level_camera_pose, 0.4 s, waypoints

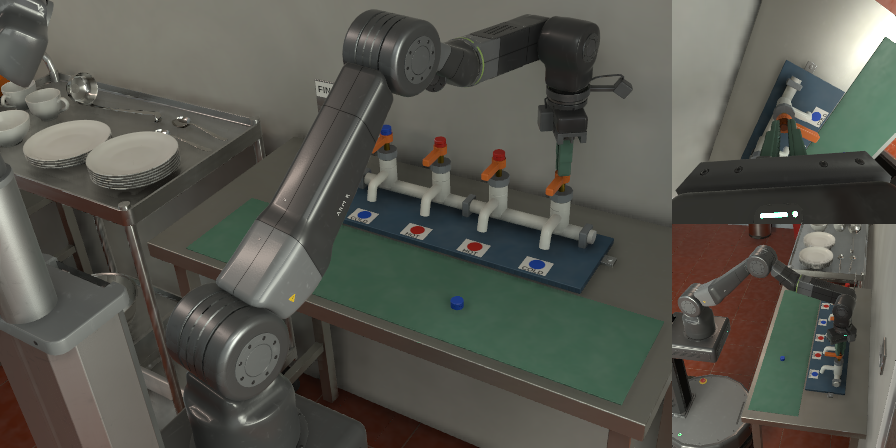R 328 736 1246, 1 100 0, -5 0 -100, 10. Base. Camera 894, -5 55 83, 100 9 0
R582684562501600500495500400010 B500500500

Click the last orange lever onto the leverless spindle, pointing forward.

R582687561500600500495500400000
